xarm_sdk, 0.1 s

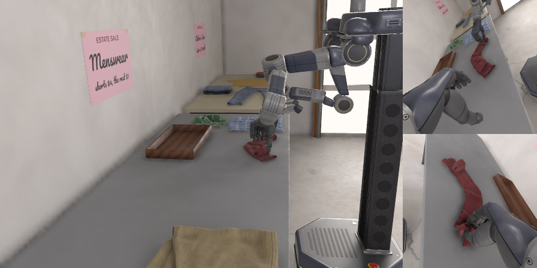R 383 -121 781, 1 1 -100, 66 76 2, 3, tips 16 40 123, 21 58 125, 4 57 124, -12 54 122, -27 56 110. L 413 325 892, 4 -13 -99, -29 95 -14, 76, tips 15 -1 124, 21 -93 126, 4 -92 125, -13 -92 122, -27 -91 109. Base. Camera 422 1674 1357, 17 -94 -30, -99 -16 -5
right.set_servo_cartesian([383.1, -121.2, 781.2, 178.9, 0.1, 139.1])
right.set_gripper_position(26)
right.move_thumb(16.0, 39.5, 123.2)
right.move_index(20.8, 58.0, 124.7)
right.move_middle(4.0, 57.1, 124.5)
right.move_ring(-12.3, 53.8, 122.0)
right.move_little(-27.3, 55.6, 109.6)
left.set_servo_cartesian([412.5, 325.3, 892.0, -172.0, -0.1, -162.9])
left.set_gripper_position(675)
left.move_thumb(15.4, -1.3, 124.0)
left.move_index(20.8, -92.6, 125.6)
left.move_middle(4.0, -92.4, 125.3)
left.move_ring(-12.9, -92.4, 121.6)
left.move_little(-26.9, -90.9, 108.5)
base.move(0.0, 0.0, 0.0)

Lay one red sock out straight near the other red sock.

right.set_servo_cartesian([391.7, -127.8, 785.8, 179.9, 0.0, 142.2])
right.set_gripper_position(0)
right.move_thumb(16.7, 48.3, 120.1)
right.move_index(20.4, 51.8, 122.6)
right.move_middle(4.1, 55.0, 123.6)
right.move_ring(-12.3, 53.9, 121.9)
left.set_gripper_position(674)
left.move_thumb(15.3, -1.2, 124.0)
left.move_index(20.8, -92.5, 125.6)
left.move_middle(3.6, -92.7, 125.5)
left.move_ring(-12.9, -92.6, 121.6)
left.move_little(-27.6, -93.7, 107.2)
